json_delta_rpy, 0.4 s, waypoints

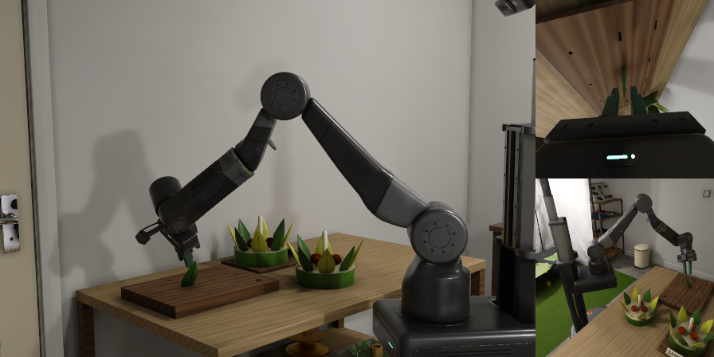R 607 -299 115, -14 -59 -80, 57 -71 42, 21. Base. Camera 536 1431 533, -8 -99 -13, -100 8 -1

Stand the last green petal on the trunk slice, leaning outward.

{"arm": {"position": {"x": -7.3, "y": -39.6, "z": -59.0}, "rotation": {"roll": 0.1, "pitch": 0.1, "yaw": 0.5}}}
